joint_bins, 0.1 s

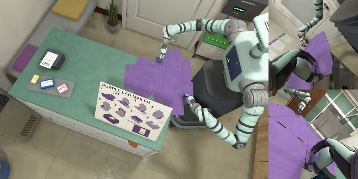R joints 28 44 -18 99 109 -76 -27, 476 -177 895, 9 28 -96, 30 91 29, 40, tips 13 13 105, 18 66 105, 4 65 105. L joints 1 43 -9 133 95 -78 -13, 320 158 895, 10 -26 -96, -32 91 -28, 40, tips 13 -13 104, 18 -66 105, 4 -66 105. Torso joints 266. Base. Camera 784 575 2101, -8 -38 -92, -100 1 8

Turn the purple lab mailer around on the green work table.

129 126 127 128 124 131 130 124 128 128 128 128 128 128 128 128 128 127 130 130 126 132 129 125 127 128 128 128 128 128 128 128 128 128 128 128 128 128
